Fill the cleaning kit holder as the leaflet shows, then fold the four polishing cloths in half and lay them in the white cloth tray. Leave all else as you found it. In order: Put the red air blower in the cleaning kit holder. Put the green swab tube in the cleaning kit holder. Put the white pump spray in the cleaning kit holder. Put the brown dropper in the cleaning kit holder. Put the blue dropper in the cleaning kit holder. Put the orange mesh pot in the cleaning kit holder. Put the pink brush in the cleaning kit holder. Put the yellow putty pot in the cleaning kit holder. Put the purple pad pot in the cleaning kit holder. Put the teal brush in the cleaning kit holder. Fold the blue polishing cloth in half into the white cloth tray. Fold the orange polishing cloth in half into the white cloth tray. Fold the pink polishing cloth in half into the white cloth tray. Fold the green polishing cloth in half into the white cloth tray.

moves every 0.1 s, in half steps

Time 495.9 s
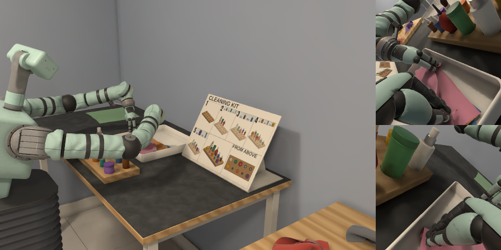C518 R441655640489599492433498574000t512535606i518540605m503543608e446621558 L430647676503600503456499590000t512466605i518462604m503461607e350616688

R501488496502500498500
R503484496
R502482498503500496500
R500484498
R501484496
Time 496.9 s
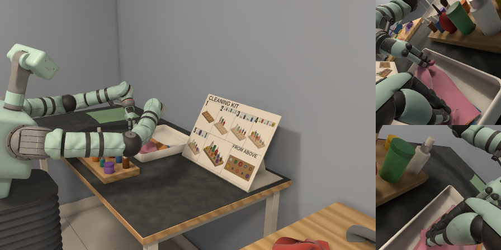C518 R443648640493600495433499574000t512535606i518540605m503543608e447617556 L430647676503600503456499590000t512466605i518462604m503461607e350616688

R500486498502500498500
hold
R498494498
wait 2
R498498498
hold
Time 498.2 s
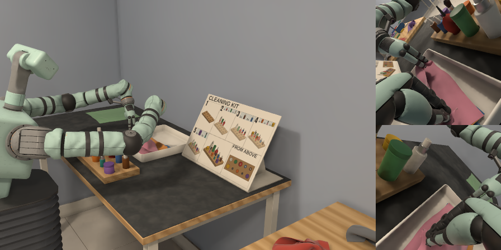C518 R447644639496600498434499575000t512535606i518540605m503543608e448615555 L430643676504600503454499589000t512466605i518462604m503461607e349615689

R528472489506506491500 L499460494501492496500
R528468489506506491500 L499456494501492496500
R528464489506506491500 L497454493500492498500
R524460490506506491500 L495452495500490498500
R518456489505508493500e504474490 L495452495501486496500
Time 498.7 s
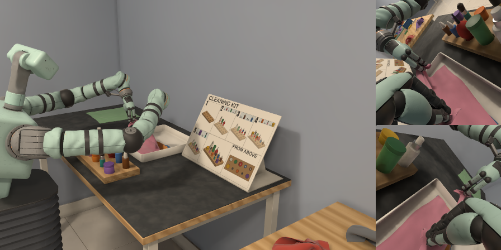C518 R455636637505600503439500579000t512536606i518540605m503545608e449611551 L430632674506600504447500585000t511465605i518462604m502458608e348610690

R510452490503510494500 L494452497501486496500t503488496
R504452490503512496500 L492452497501488496500
R499452492502512498500 L492454497500488498500
R499450492502510498500 L494454497500488498500
R499452492502510498500 L494454497500488498500m502511494
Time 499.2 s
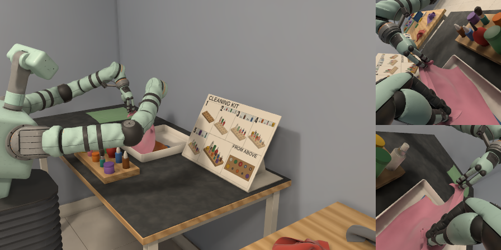C518 R456623635508599506446499584000t511536605i518540605m503547609e450603548 L429619673509599505437502578000t510464604i518462604m502455609e346603692

R497452491502512498500 L494452497501488496500
R497450491502512498500 L492452497503488496500
R497450493502510498500 L492452497502488498500
R497452491502510498500 L490454496500488498500
R493452491502510498500i499494497 L490454490501488496500
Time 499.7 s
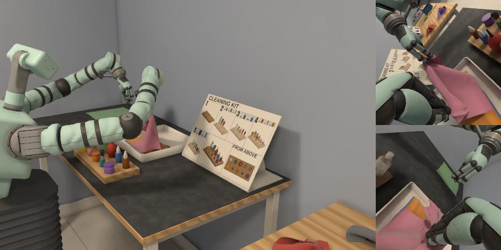C518 R456610634510599507455498589000t511536605i518539605m503545608e450596546 L428607672511599507429502571000t510464604i518462604m503459607e344596692

R488452490502510498500 L484456487498488498500
R480456486502512500500 L478460484498490502500t503500500i500498501m500501499
R475460481500510502500 L473464481498492502500i500496501m500499498
R471466479499508504500 L472470477498492502500i500497501
R468470476499508504500 L470472476497492504500t502496499i499500500m500501498e483478503
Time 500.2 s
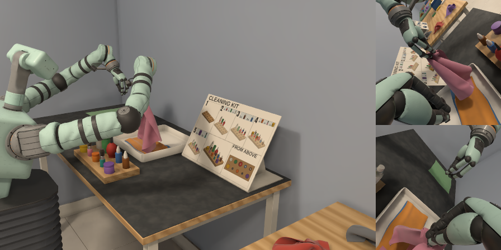C518 R451599630510599507464497593000t511536605i519539604m503545608e449590542 L423597668510599507423503563000t511465605i518459605m503458606e340590693

R466474476497508506500 L468474476495492503500t502494499i499502499
R468474476497508506500 L467476478495492503500
R469474478497508504500 L471476481497494504500t502496499i500502499
R473478481499506504500 L477480482498496502500
R478484484499506504500 L480484486498496502500
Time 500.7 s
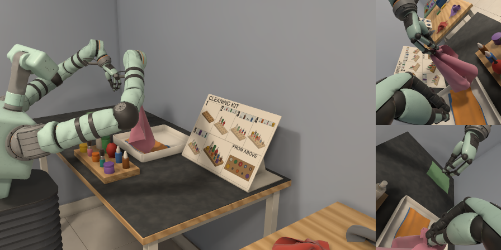C518 R442593624507600505471497596000t511536605i519539604m503545608e449585537 L415591662507600505418503558000t511464605i518458605m503458605e334585694

R486488489 L486488489498496502500
R491492492 L491492494
hold
R496496497 L498496498
L498496498
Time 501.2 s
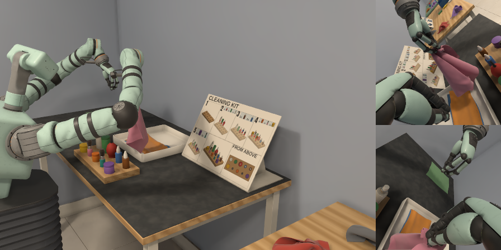C518 R440592622506600504473498596000t511536605i519539604m503545608e448584535 L413590661506600504417503556000t511464605i518458605m503458605e333584694

hold
hold
Li500502500
hold
Lm501502499
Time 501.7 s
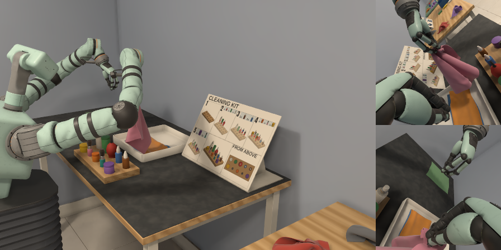C518 R440592622506600504473498596000t511536605i519539604m503545608e448584535 L413590661506600504417503556000t511464605i518458605m503458605e333584694

Lt502498499
Li500501500
Li500501499
Lt501496498i500502499
Lt501497499
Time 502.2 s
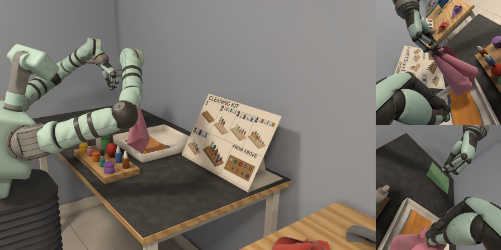C518 R440592622506600504473498596000t511536605i519539604m503545608e448584535 L413590661506600504417503556000t511465604i518460605m504458605e333584694

hold
Li500499500
hold
hold
hold
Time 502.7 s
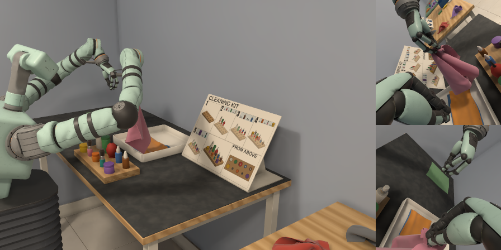C518 R440592622506600504473498596000t511536605i519539604m503545608e448584535 L413590661506600504417503556000t511466604i518461605m504458605e333584694

hold
Li501498500
hold
Lt501497499
hold
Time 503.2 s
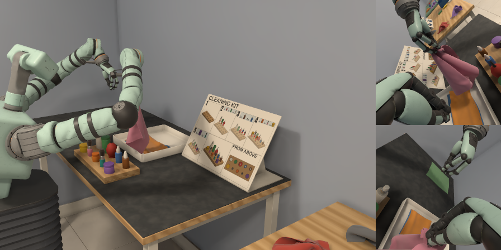C518 R440592622506600504473498596000t511536605i519539604m503545608e448584535 L413590661506600504417503556000t511466604i518460605m504458605e333584694

hold
hold
hold
hold
hold
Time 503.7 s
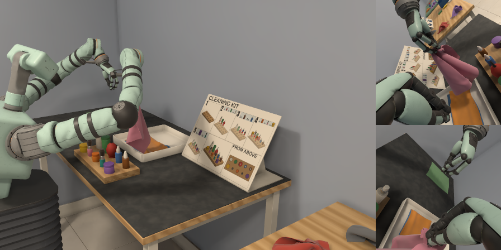C518 R440592622506600504473498596000t511536605i519539604m503545608e448584535 L413590661506600504417503556000t511466604i518460605m504458605e333584694

hold
hold
hold
hold
hold
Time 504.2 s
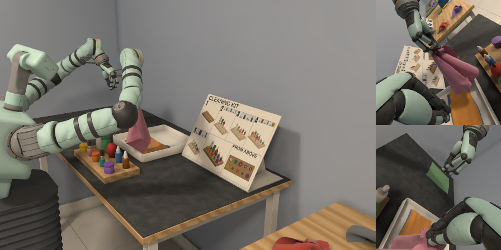C518 R440592622506600504473498596000t511536605i519539604m503545608e448584535 L413590661506600504417503556000t511466604i519460605m504458605e333584694

hold
hold
hold
hold
hold
hold
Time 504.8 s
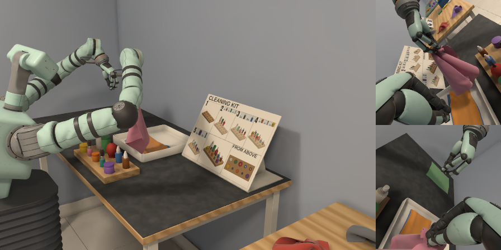C518 R440592622506600504473498596000t511536605i519539604m503545608e448584535 L413590661506600504417503556000t511466604i519460605m504458605e333584694

hold
hold
hold
hold
hold
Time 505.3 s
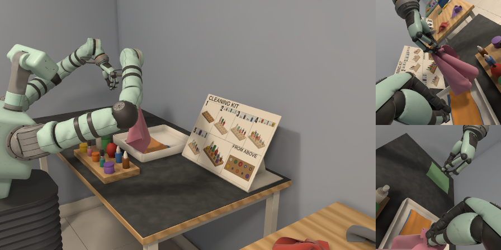C518 R440592622506600504473498596000t511536605i519539604m503545608e448584535 L413590661506600504417503556000t511466604i519460605m504458605e333584694

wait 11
Lt501497499
hold
hold
Lt501497499
hold
hold
Lt501496499
hold
hold
Lt501497499
hold
hold
hold
hold
hold
hold
hold
hold
Lt501496499
hold
hold
Lt501497499
hold
hold
hold
hold
Li499500499
Lt501496499
hold
hold
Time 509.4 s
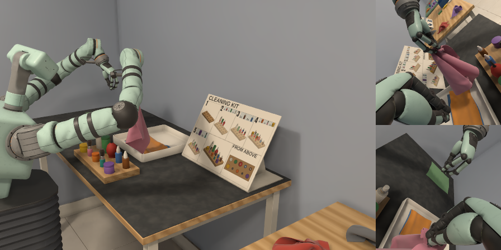C518 R440592622506600504473498596000t511536605i519539604m503545608e448584535 L413590661506600504417503556000t511465604i519460605m504458605e333584694

hold
hold
hold
Li501499500
hold
Lt501497499
Li500498500
hold
hold
hold
hold
hold
hold
hold
hold
hold
hold
hold
Li501498500
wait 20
R500496500500502500500 L496498499500498500500
R500494500500504500500 L493500503500494500500t501502500i501495501m500497500
R500490500500504498500 L491502507500488500500t501513500i501485502m500490500
R502486502502506498500 L488504508498484502500t501522500i502474502m500482500
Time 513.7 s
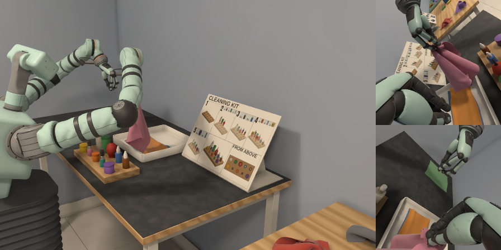C518 R441591623507600504475497597000t511536605i519539604m503545608e448583535 L412591662506600504414503551006t511471604i519454607m504452605e331584695

R503484505502510498500 L486506512498480502500t501521500i501476501m500480500
R505482505502512498500 L483508515498474502500t500513500i499484499m500485500
R507478505504514499500 L481510517498470502500t500505500i498494498
R511474506504516499500 L481510517500470502500
R511472506505516497500 L481510517500470502500
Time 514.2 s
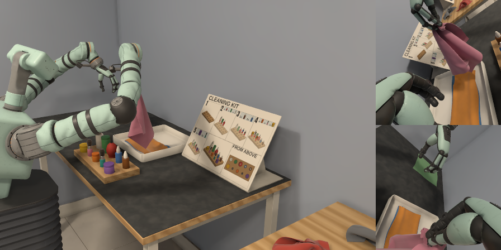C518 R444585625508599506488495599000t511536605i519539604m503545608e447580536 L407594667503600503404502526041t512488604i518434606m504434605e324583697

R511472508505518497500 L480510519498470502500
R511472508505518497500 L480510519498470502500t501499500i499501499
R511472508505518497500 L480510519498470502500
R511472508505518497500 L481510517498470502500
R511474506505516497500 L481510517500470502500
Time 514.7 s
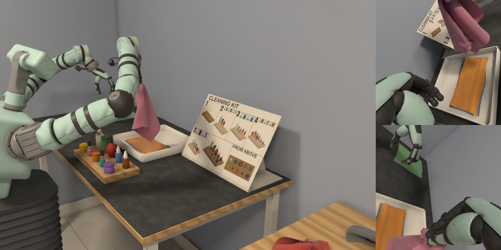C518 R448578628512599508505491599000t511536605i519539604m503545608e445576538 L402598672501600501400501497040t513487604i517435605m504434605e316582698

R508476503504514499500 L483510517500470502500
R506480503504512499500 L483508515498472502500
R506484503502510498500 L485506514498478500500
R504488503502508498500 L488504510500482500500
R502492502502506498500 L491502507500488502500
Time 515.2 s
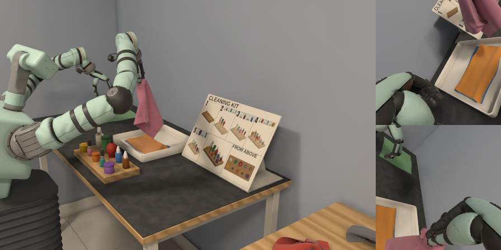C518 R450575629514599510515488598000t511536605i519539604m503545608e444573540 L399601677500600500403500475040t513487604i517435605m504434605e311581698

R500492498 L493500503500494502500
R500494498
L498496498500498500500
hold
hold
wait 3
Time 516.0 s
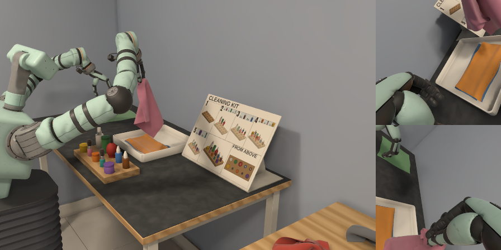C518 R450574629514599510515488598000t511536605i519539604m503545608e444573540 L398601677500600500404499473040t513487604i517435605m504434605e310581698

L501496496
hold
hold
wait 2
B500502500
B500510500
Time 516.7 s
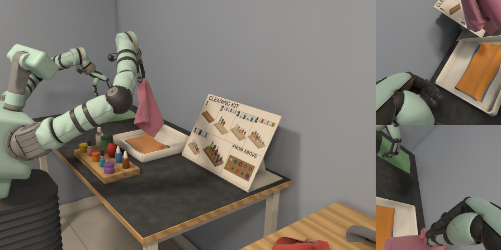C518 R450574629514599510515488598000t511536605i519539604m503545608e443573540 L398601677499600500404499473040t513487604i517435605m504434605e310580698

B501520500
B501530500
B501540500
B501548500
B501555500
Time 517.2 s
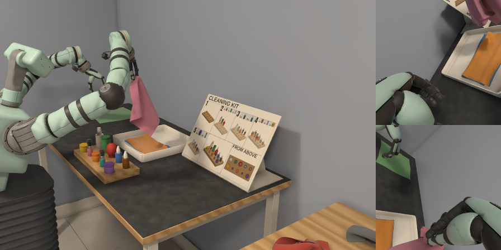C518 R439574645514599510515488598000t511536605i519539604m503545608e433572556 L388601692499600500404499472040t513487604i517435605m504434605e300581713

L496498499 B502560500
B502563500
B502565500
B502565500
B501563500
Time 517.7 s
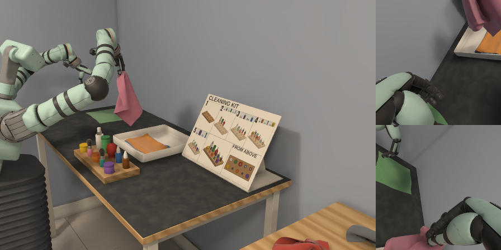C518 R419574674514599510515488598000t511536605i519539604m503545608e413573584 L368601721500600500404499473040t513487604i517435605m504434605e280581742

B501560500
B501554500
B501547500
B501539500
B501529500
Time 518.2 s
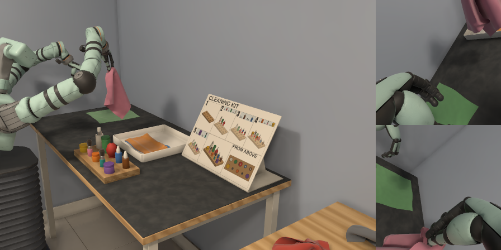C518 R403574697514599510515488598000t511536605i519539604m503545608e397573607 L351601745500600499404500473040t513487604i517435605m504434605e264580765

B501519500
B500509500
hold
hold
hold
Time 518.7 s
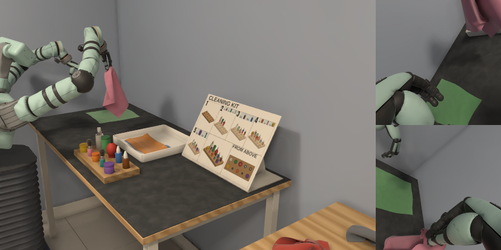C518 R401574700514598510515488598000t511536605i519539604m503545608e394573611 L349601748499600500404499473040t513487604i517435605m504434605e261580770

hold
hold
hold
hold
hold
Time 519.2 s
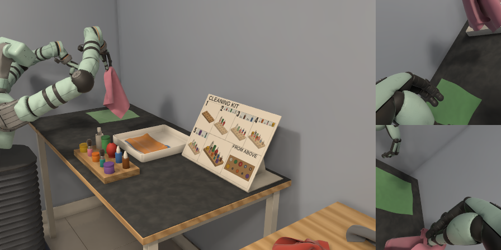C518 R400574701514599510515488598000t511536605i519539604m503545608e394573612 L349601749500600500404499473040t513487604i517435605m504434605e261581770

hold
hold
hold
hold
hold
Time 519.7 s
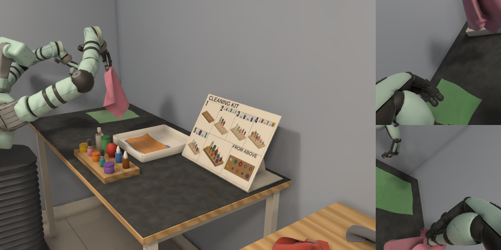C518 R400574701514599510515488598000t511536605i519539604m503545608e394573611 L349601749500600500404499473040t513487604i517435605m504434605e261581769

hold
hold
hold
hold
hold
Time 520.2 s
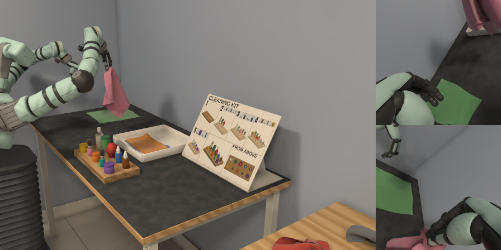C518 R400574701514599510515488598000t511536605i519539604m503545608e394573611 L349601749500600500404499473040t513487604i517435605m504434605e261581769

hold
hold
hold
hold
hold
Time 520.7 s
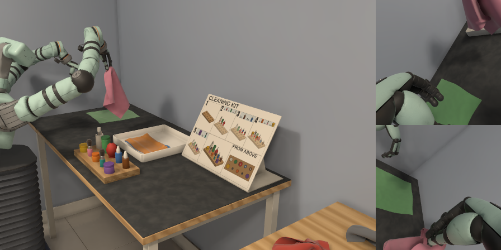C518 R400574701514599510515488598000t511536605i519539604m503545608e394573611 L349601749500600500404499473040t513487604i517435605m504434605e261581769

hold
R494498497
R490498498
R482498501498500502500
R471500501497500504500
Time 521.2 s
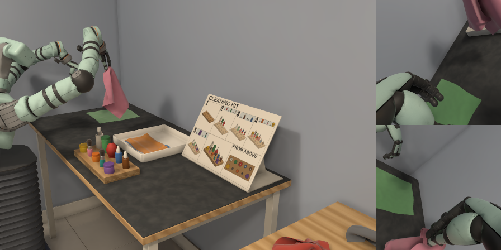C518 R398574701513599509515489598000t511536605i519539604m503545608e394572612 L349601749499600500404499473040t513487604i517435605m504434605e261581769

R463502504497500504500
R455504504497500506500
R451504504497500508500
R448502505497500508500
R446502505495500505500
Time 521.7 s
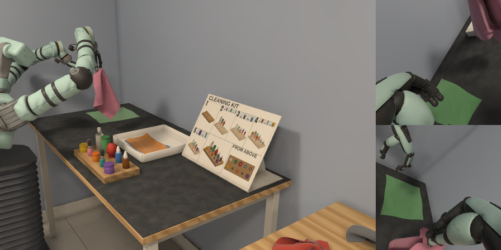C518 R386576703508599506516492598000t511536605i519539604m503545608e392570614 L349601749500600500404499473040t513487604i517435605m504434605e261581769

R446504505495500505500
R448504505497500506500
R448504505497500508500
R448504505495500507500
R453508504495500507500
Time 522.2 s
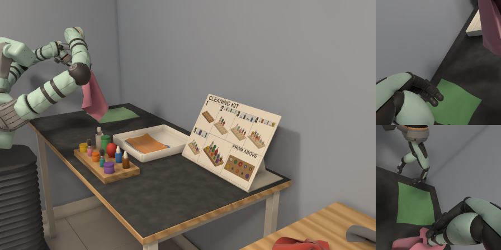C518 R372578705503600502517498599000t511536605i519539604m503545608e389566618 L349601749500600500404499473040t513487604i517435605m504434605e261581769

R459522503497500506500
R471536501
R490544500
R504546499
R518544501
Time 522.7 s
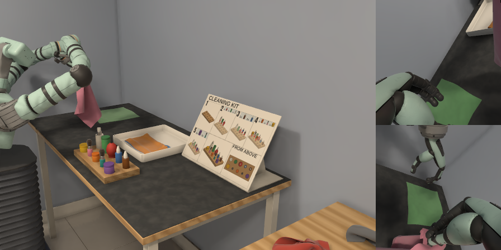C518 R366589706500600500517500599000t511536605i519539604m503545608e391569619 L349601749500600500404499473040t513487604i517435605m504434605e261581769

R528540503
R534534504502500498500
R538530505503500496500
R539528507
R539526507503500496500
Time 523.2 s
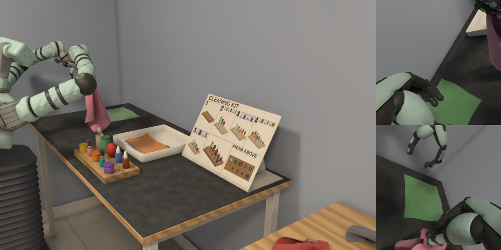C518 R376599708502600501517499599000t511536605i519539604m503545608e395577617 L349601749500600500404500473040t513487604i517435605m504434605e261581769

R542526505
R542528505503500496500
R540528505
R540528505503500496500
R539526507
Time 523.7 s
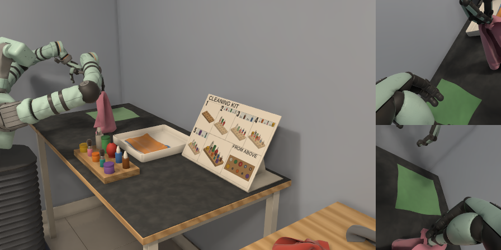C518 R388608710504600503516496599000t511536605i519539604m503545608e398585616 L349601749500600500404499473040t513487604i517435605m504434605e261581769

R539526507501500496500
R539528507503500496500
R539530507
R540530505503500496500
R536532504
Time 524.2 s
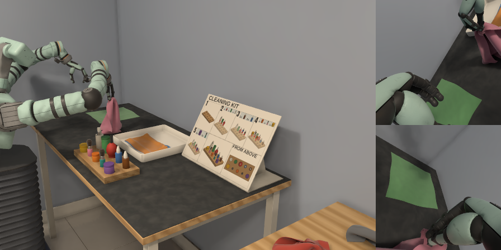C518 R399616713507600505516494599000t511536605i519539604m503545608e400592616 L349601749500600500404499473040t513487604i517435605m504434605e261581769

R533534506503500494500
R533534506503502494500
R532536504503502496500
R532536504505500495500
R532534504
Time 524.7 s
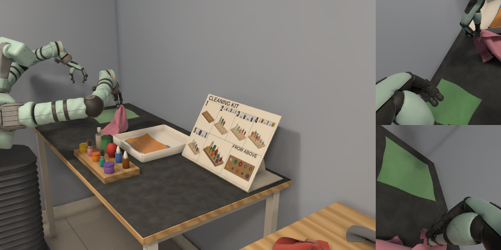C518 R409627715511599508516491598000t511536605i519539604m503545608e401600616 L349601749500600500404499473040t513487604i517435605m504434605e261581769

R532536504503500496500
R533536506503500494500
R532536506505500495500
R532536506505500495500
R534536504503500494500
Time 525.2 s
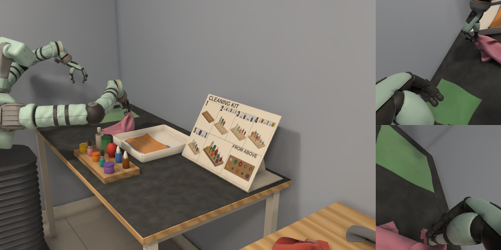C518 R418637717514598510516488598000t511536605i519539604m503545608e401608617 L349601749500600500404499473040t513487604i517435605m504434605e261581769

R532536504503500494500
R530536505
R532534504503500496500
R528530503503500494500
R522526504
